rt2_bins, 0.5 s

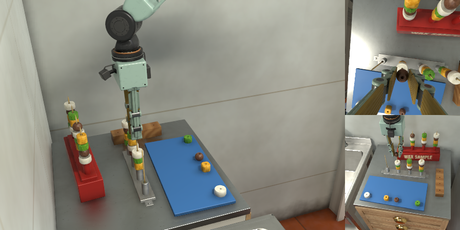R 437 753 1100, 0 -1 -100, 100 1 0, 29. Camera -581 931 1689, 85 -25 -47, -30 -95 -3

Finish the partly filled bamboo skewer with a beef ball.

0 127 128 90 128 128 128 217
